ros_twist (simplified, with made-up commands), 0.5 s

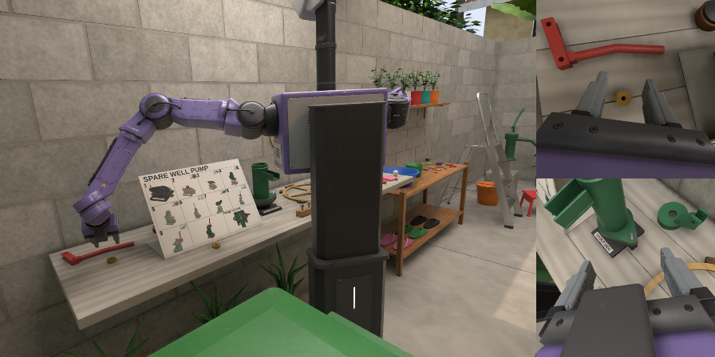R 483 -2 989, 0 77 -64, 100 0 0, 94. L 90 746 877, 63 14 -76, 20 -98 -1, 50. Base. Camera -929 364 1282, 96 -16 -23, -17 -98 -5

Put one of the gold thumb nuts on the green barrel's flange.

right_twist: {linear: {x: 0.000, y: 0.000, z: 0.000}, angular: {x: 0.00, y: 0.00, z: 0.00}}
right_gripper: {position: 0.094}
left_twist: {linear: {x: -0.001, y: 0.001, z: -0.019}, angular: {x: 0.00, y: 0.00, z: 0.00}}
left_gripper: {position: 0.050}
cmd_vel: {linear: {x: 0.000, y: 0.000}, angular: {z: 0.000}}
